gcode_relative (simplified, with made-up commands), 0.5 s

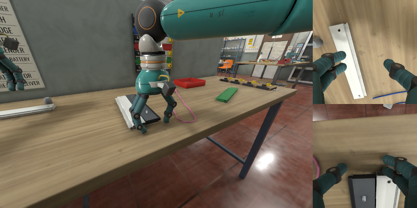R 471 4 879, 0 -1 -100, -47 88 -1, 60, tips 0 -39 145, 12 38 146, -12 38 147. L 512 442 963, 0 -2 -100, -98 -22 0, 64, tips 0 41 145, 12 -40 146, -12 -40 147. Base. Head 0 24. Camera 200 0 1055, 91 0 -41, 0 -100 0

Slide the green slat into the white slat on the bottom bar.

T1 G91 G1 X-0.4 Y-0.7 Z10.9 A0.0 B0.0 C0.0 S60.6
T1 M100 (middle) 0.0 0.0 -1.1
